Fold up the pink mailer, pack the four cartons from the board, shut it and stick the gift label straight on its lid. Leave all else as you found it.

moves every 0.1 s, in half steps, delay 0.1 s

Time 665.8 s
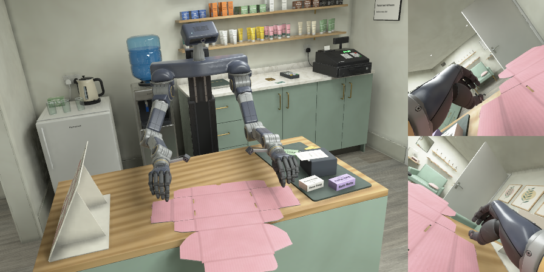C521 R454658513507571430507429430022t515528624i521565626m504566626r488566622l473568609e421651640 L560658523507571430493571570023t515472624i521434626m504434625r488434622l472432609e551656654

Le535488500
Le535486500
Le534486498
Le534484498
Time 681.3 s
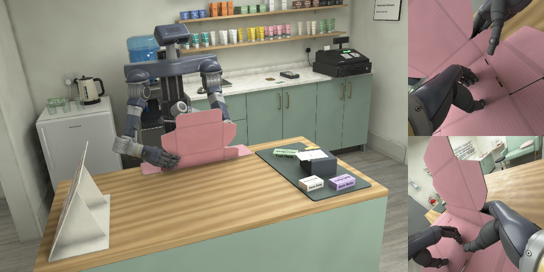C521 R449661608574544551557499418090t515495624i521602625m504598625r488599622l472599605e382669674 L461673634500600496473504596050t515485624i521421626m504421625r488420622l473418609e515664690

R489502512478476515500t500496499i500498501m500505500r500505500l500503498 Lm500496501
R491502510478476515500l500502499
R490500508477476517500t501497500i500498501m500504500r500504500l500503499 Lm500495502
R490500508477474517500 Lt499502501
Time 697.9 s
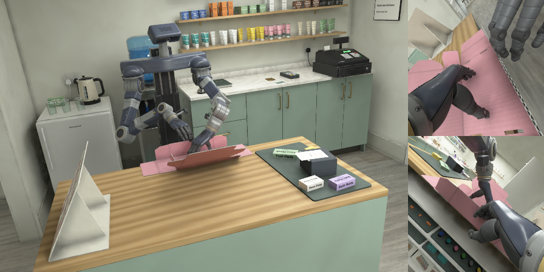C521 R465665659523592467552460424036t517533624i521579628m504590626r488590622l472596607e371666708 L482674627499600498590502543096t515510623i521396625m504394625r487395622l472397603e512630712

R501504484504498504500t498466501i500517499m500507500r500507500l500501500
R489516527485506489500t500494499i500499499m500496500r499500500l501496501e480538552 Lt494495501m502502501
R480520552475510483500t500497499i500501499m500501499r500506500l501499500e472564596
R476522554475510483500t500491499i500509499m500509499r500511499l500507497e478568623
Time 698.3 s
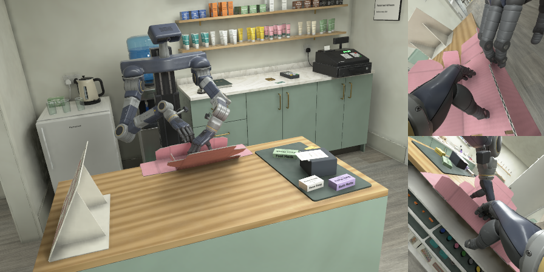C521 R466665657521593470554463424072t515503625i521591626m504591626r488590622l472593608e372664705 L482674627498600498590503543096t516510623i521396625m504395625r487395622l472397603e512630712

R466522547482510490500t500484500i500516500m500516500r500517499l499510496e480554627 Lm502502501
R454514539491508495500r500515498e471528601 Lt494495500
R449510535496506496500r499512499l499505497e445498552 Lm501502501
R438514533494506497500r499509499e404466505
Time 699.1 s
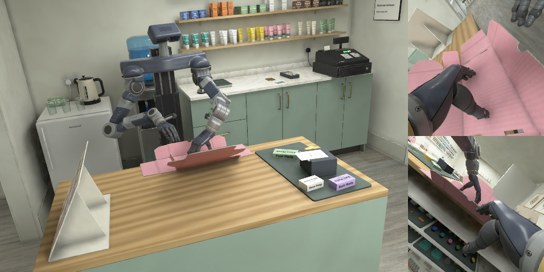C521 R443671673528583451541444428096t515491624i521602625m504603626r487607621l473599605e343665732 L482674627498600498590503543096t515510623i521396625m504395625r487395622l472397603e512630712

R412526463499500499500
R421522450499500499500
R434520435
R458512448 Lt495495501m501504501
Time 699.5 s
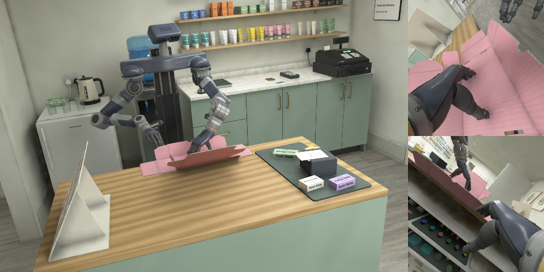C521 R424676664529581449540442429096t515491624i521602625m504603626r487603621l473599605e327651740 L482674627498600497590503543096t515511622i521396625m504395625r487395622l472397603e512630712

R485504478
R500500497497500500500
hold
hold
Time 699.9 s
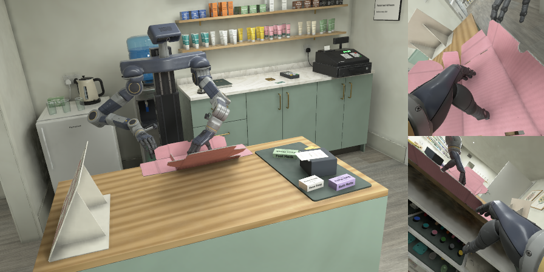C521 R419678657530581449540441430096t515491624i521602625m504603626r487603621l473599605e325648740 L481674627498600497590503543096t515511622i521396625m504396625r487395622l472397603e512630712

hold
hold
Lm500503501
R504502501
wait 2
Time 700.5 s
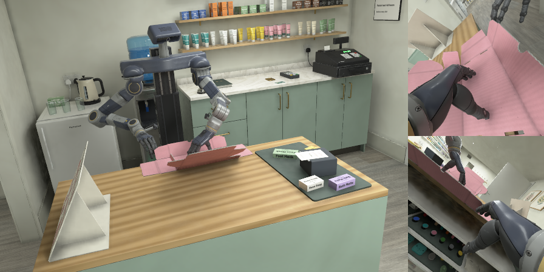C521 R419678657529581449540441430096t515491624i521602625m504603626r487603621l473599605e325649741 L481674627498600497590503543096t515511623i521396625m504396625r487395622l472397603e512630712

hold
Lt496495500
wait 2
Lt497495501m501504502
Lt498494501
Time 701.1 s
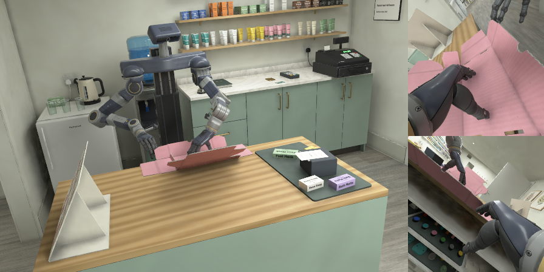C521 R419678657529581449540441430096t515491624i521602625m504603626r487603621l473599605e325649740 L482674627498600497590503543096t515510622i521396625m504395625r487395622l472397603e512630712

R503500500t500504501r500497500l500501500
R504500498500502500500t500511502i500497501m500498500
R507502495t500505500i500499500r500496500l500499501 Lm500504501
R505502494499502499500i500497500m500496500r500496500
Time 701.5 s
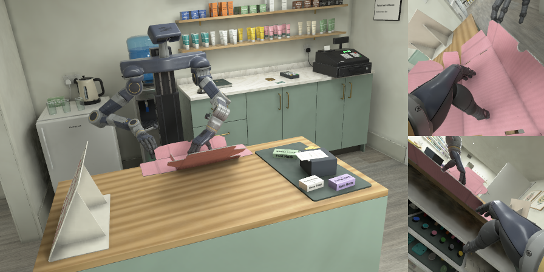C521 R419678657529581449539441430092t515495625i521602626m504602626r487601621l473600605e326650740 L482673627498600497590503543096t515511622i521396625m504395626r487395622l472397603e512630712

R505502494t500500499i500494499m500496500r500494500l500497501
R507504495499502499500m500496500l500498501 Lm500504500
R507502495t500504500i500495498m500496500r500495500l499497501
R505502494499502501500i500499499m500495500
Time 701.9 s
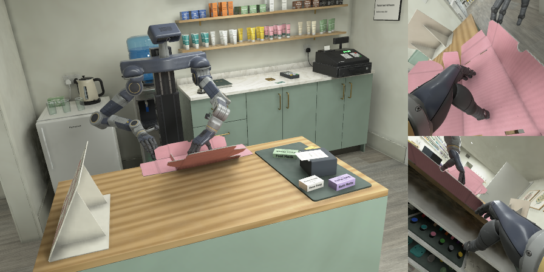C521 R420679655529580447538440430082t515498624i521593626m504598626r487595621l473595607e328652740 L482673627498600497591503542096t515511622i521396625m504395626r487395622l472397603e512630712

R505502494499504501500t500505500i500496500r500495500l499497501
R505502494499504499500m500495500l500498501
R505500494499502499500t500506500i500495500m500495500r500495500l500496502
R505500491499502499500m500495500
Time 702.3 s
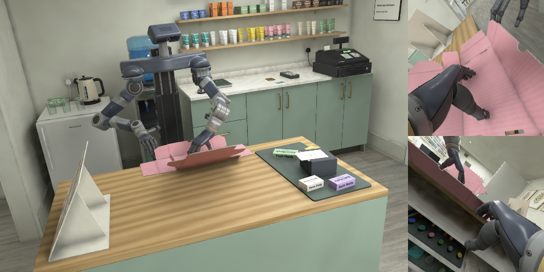C521 R421679654528579446536439429073t515503624i521590625m504592626r487590621l472592608e330655740 L482674627498600497591503542096t515511622i521396625m504395625r487395622l472397603e512630712

R506488476499506499500t500505500m500499499
R508470453500510500500t500512500i500494500m500497499e511498443 Lm500505501
R518458444499514501500t501519499i500490500m500495500r500498500l500498500e523500421
R535456446499520501500t501520498i500488500m500494500
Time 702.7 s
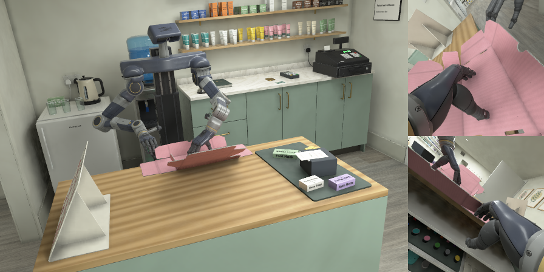C521 R422676648526579444533439428062t515510624i521586625m504588625r487587621l472589609e332655734 L482674627498600497591503542096t515511622i521396625m504395625r487395622l472397603e512630712

R555460460500526500500t499493500i500502500m500499501l500501499
R568468478500532500500t499486501i501508500l500499500
R569480492500532500500t499486501m500500501r500498500l500498500e610540443
R561488501499526501500i501505500m500499500e591520450
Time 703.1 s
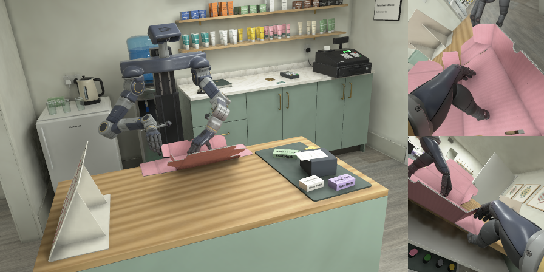C521 R432667639515579441519439423052t515516624i521581625m504584626r487585621l472588609e348662718 L481674627498600497591503542096t515511622i521396625m504395625r487395622l472397603e512630712

R550490505499518501500t500504500i500498500r500496500l500496500
R538494505500510500500t501515499i500492500m500497499
R530498506503504500500t502525496i500486499m500494499r500495500l500495500
R523500507t503535490i500480497m500489498
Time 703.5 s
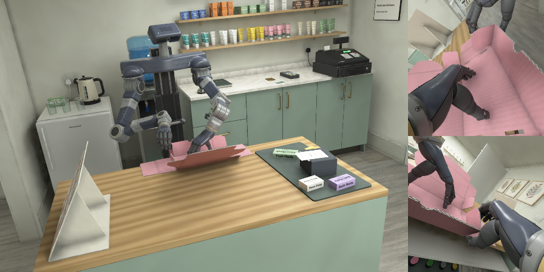C521 R443665639506579439507439421051t515516624i521581625m504582625r487582621l473583609e364665709 L481674627498600497591503542096t515511622i521396625m504395625r487395622l472397603e512630712

R520498507501496501500t505537487i499480496m500489498r500495500l500496500 Lm500505502
R519496506503494500500t504527490m500491498l500497500
R517496505503492500500t503513496i500489497m500492499r500489500l500490500 Lm501505502
R516498506501492501500t501497503i500497500m500495500r500489500l500489500
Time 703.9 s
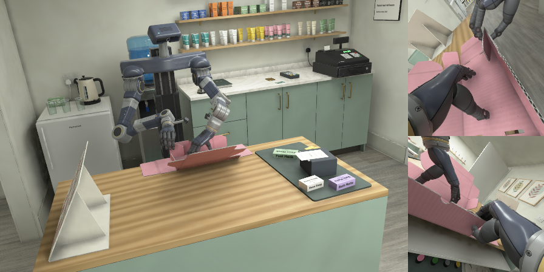C521 R447666641506581442509442419007t515545618i520562623m504570623r487577621l473579609e368665707 L482674627498600497591503542096t515511622i521396625m503395625r487395622l472397603e512630712

R515498508503492500500t501498502i500499500m500500501r500497500l500497500 Lm501505501
R515502508501490499500t501501499i500501500m500504500r500507500l500507500
R512502505500490500500t501484505i501506503m500501502r500499500l500499500
R509504505500490500500t502481505i501506503r500496500l500496500
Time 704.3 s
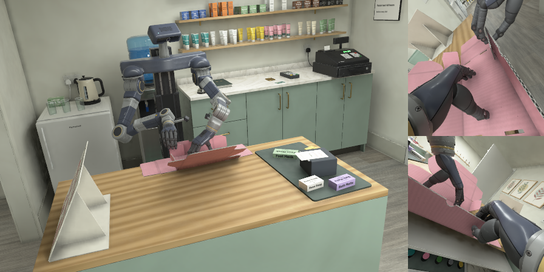C521 R449666643510582444513443419008t514541620i520562623m504568623r487571621l473573609e367665707 L482673627498600497590503542096t515511622i521396625m504395626r487395622l472397603e512630712

R506504505500492500500t501488505i501505502r500495500l500496500
R505504507500492500500t500498501i500502500m500496501r500495500l500495500e489496501
R505504507500492500500t501518496i499491498m500498499r500494500l500494500 Lm502505500
R503504506500492500500t503527491i499484496m500496498
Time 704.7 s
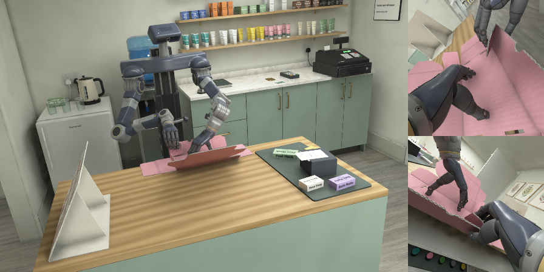C521 R451666644513582444519443420027t515526625i521569626m504566625r487567621l473570609e365664708 L482674627498600497590503543096t515511622i521396625m504395626r487395622l472397603e512630712

R504502504500494500500t503520493i500487496m500498498
Rt502514495i500491497m500497499r500498500l500497500
Rt501508498i500494498r500498500
Rt502512496i500492498m500498500
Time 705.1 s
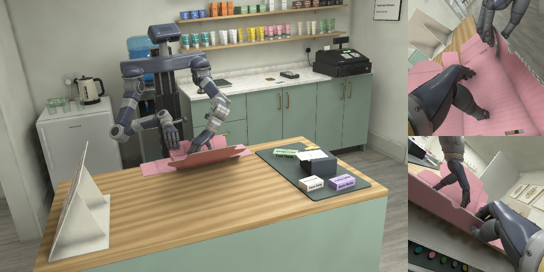C521 R451667645515582445522443421006t515539622i521559624m504562623r487561621l473563609e364664709 L482674627498600497590503543096t515511622i521396625m505396625r487395622l472397603e512630712

Rt502515494i500491497m500498500
Rt502516493i499490496 Lm500505501
R502494504t501511496i499493498m500498500
R499476516t500502500i500498500m500501500 Lm500504502
R491458527500498500500t500499500i501501500m500502500r500501500l500501500
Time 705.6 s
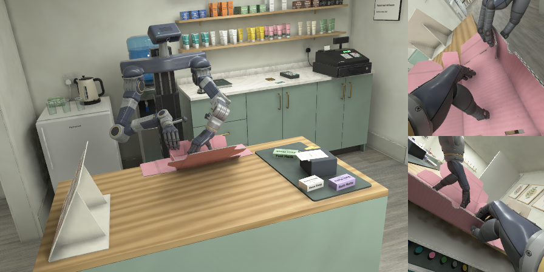C521 R451667645515582445522443421005t515540622i520559624m504560623r487560621l473562609e364664709 L482674627498600497590503543096t515511622i521396625m504396625r487395622l472397603e512630712

R482448535500496500500t500497500i501502499m500504500r500503500l500503500
R466454531501492501500t500497499i500503499m500505500r500504500l500504500e468488503
R443478513503482503500t500496500i500504500m500505500r500505500l500505500e425482529
R423500495503474503500t500484501i500513501m500513501r500514500l500514500e388472555
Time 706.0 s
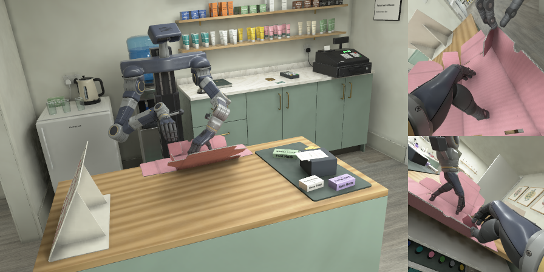C521 R447657652517582445525443422011t515537622i521561624m504563623r487563621l473565609e360663709 L482673627498600497590503542096t515510622i521396625m504396626r487395622l472397603e512630712

R410510492504468501500t500476503i500521502m500519502r500521500l500521500e369448568
R405514492504466501500t500469502i500527501m500525502r500520501l499522499e360412568
R406520491504464501500t500469501i500528501m500525502r500522500l500520496
R410528489504464501500t501476499i500523498m500523500r500521500l500516494
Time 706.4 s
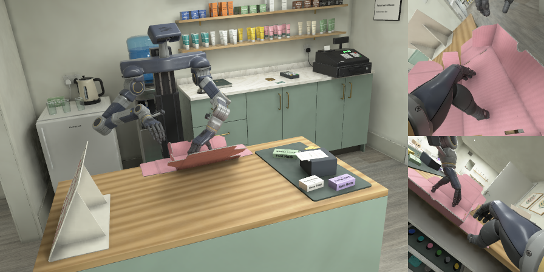C521 R429658651528583452543445429054t515514625i521583626m504583625r487583622l472586610e333651722 L482673627498600497590503542096t515510622i521396625m504396626r487395622l472397603e512630712

R424542485495474493500t501484498l500513494 Lm500504500
R447562484484488482500r500509499
R468580487476494476500t500497499r500505500
R478588488473494476500 Lt498494501
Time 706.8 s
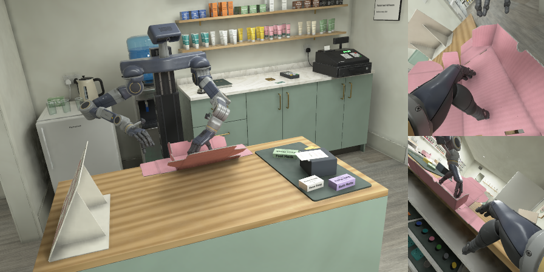C521 R413667648541579454552439441096t515489623i521601626m504606626r487603622l472603603e318635735 L482674627498600497591503542096t515511622i521396625m504396625r487395622l472397603e512630712

R482592487473494476500e537570525
R485590487473494476500e544564502
R493580478479496481500e547558481
R504570463487500488500e549548464 Lm501504501
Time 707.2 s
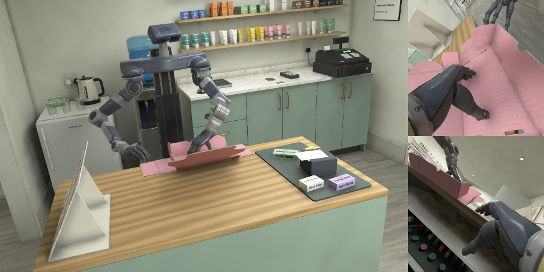C521 R409686645556559442541419457096t515488623i521601626m504606626r487607622l472603603e326651742 L482674627498600497591503542096t515511622i521396625m504396625r487395622l472397603e512630712

R512558451493504493500
R516550444496506496500
R512510457
R503458479 Lm500503502
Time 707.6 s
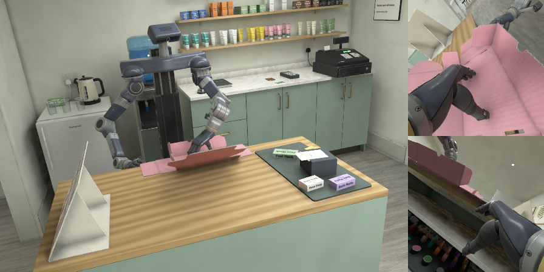C521 R411700634559550437534414463096t515488623i521601626m504606626r487607622l472603603e338660732 L482674627498600497591503542096t515511622i521396625m504396625r487395622l472397603e512630712

R495426493
R494410495r499509497
R496420496m499512498r498516497
R497462494m498513498r497523496
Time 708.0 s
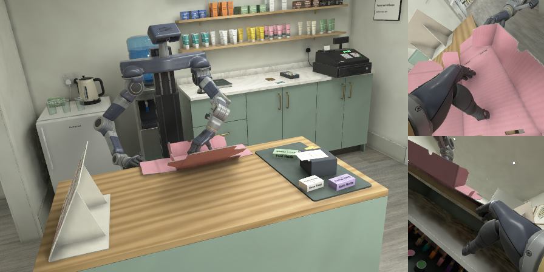C521 R411689632559551438535414462096t515488623i521601626m505597626r490585625l473603603e334657733 L482674627498600497591503542096t515511622i521396625m504396626r487395622l472397603e512630712

R504494493m499508498r497514497
Rr500503499
Rr500499500
Lm500503500
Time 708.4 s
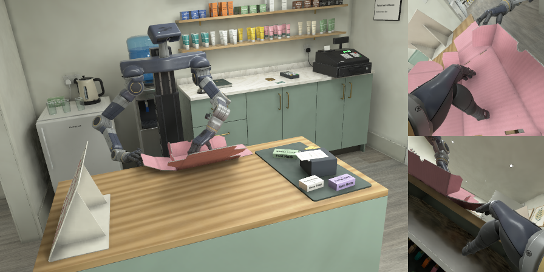C521 R411684631559550437534414463096t515488623i521601626m504610625r487609621l472603603e333655732 L482673627498600497591503542096t515511622i521396625m504396626r487395622l472397603e512630712

Rm500501500
R499496501m499500500
Rm500499500 L503524506
Rm500499500
